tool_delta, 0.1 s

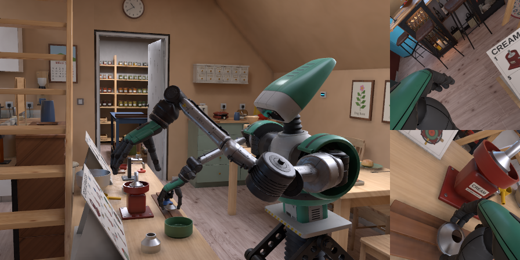R -98 565 1658, -1 100 1, -100 -1 -10, 55, tips 15 11 125, 24 81 126, 7 81 125, -10 40 64, -21 39 57. L -155 237 1010, 0 100 0, 96 0 27, 96, tips 15 12 123, 21 -106 124, 4 -106 125, -13 -107 122, -28 -104 102. Base. Camera 598, 0 12 99, 100 -2 0

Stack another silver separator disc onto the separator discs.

R500504464501499498484t501506500i500497500m500497500r500500497l501500498 L500500500 B500500500
